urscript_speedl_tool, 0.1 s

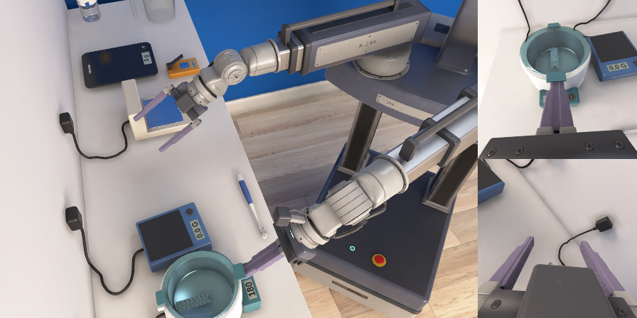R -207 750 673, -78 54 -31, -62 -57 54, 80. L 11 777 342, -72 66 -22, -29 0 96, 0. Camera 1681, 0 78 62, 100 1 0

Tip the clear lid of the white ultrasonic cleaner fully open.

speedl(in_tool([0.000, 0.000, 0.000, 0.00, 0.00, 0.00]), a=5) # right
rq_move(0) # right
speedl(in_tool([0.135, -0.005, -0.032, 0.01, 0.65, 0.01]), a=5) # left
rq_move(255) # left
